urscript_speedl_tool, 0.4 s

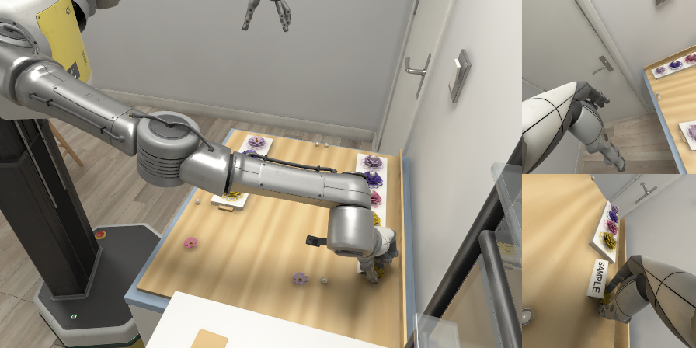R 264 673 488, 30 94 -17, 53 -2 85, 15, tips 15 28 134, 16 73 136, 7 47 80, -11 44 71. L 18 366 1148, 0 100 0, -100 0 -9, 104, tips 9 10 133, 25 -112 135, 6 -113 135, -11 -113 131. Base. Camera 702, 1 64 77, 100 -1 0

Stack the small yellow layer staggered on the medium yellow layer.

speedl(in_tool([-0.002, 0.000, -0.005, 0.00, 0.00, 0.00]), a=5) # right
rq_move(254) # right
set_thumb([0.000, 0.012, -0.001]) # right
set_index([-0.002, 0.007, 0.000]) # right
set_middle([0.000, 0.000, -0.008]) # right
set_ring([0.000, 0.000, -0.008]) # right
speedl(in_tool([0.000, 0.000, 0.000, 0.00, 0.00, 0.00]), a=5) # left
rq_move(0) # left
set_thumb([0.000, 0.000, 0.000]) # left
set_index([0.000, 0.000, 0.000]) # left
set_middle([0.000, 0.000, 0.000]) # left
set_ring([0.000, 0.000, 0.000]) # left
set_base([0.000, 0.000, 0.000])
